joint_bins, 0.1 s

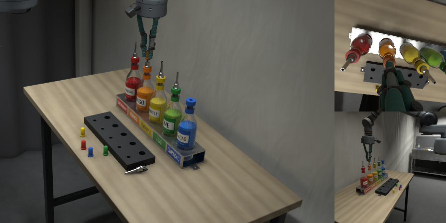R joints 6 -13 53 81 -14 52 -62, 658 37 259, 1 0 -100, 82 -57 1, 12. Torso joints 933. Camera -137 -1221 883, 51 71 -49, 84 -54 9

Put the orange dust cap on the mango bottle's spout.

128 128 128 128 128 128 128 15 128
